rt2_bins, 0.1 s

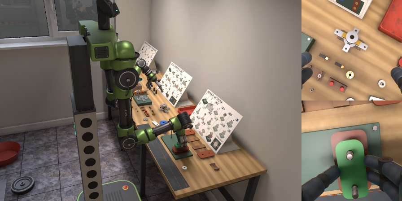R 453 -160 75, 13 -3 -99, -3 -100 3, 31, tips 0 -24 145, 12 24 147, -12 26 146. L 476 366 226, 41 13 -90, 41 -91 6, 108, tips 0 63 145, 12 -62 147, -12 -62 147. Base. Camera -198 -1322 1074, 31 83 -47, 94 -34 3

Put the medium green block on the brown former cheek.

0 128 128 126 128 128 128 193 128 126 128 128 131 128 128 130 128 128 128 128 128 128 128 37 128 128 128 128 128 128 128 128 128 128 128 128
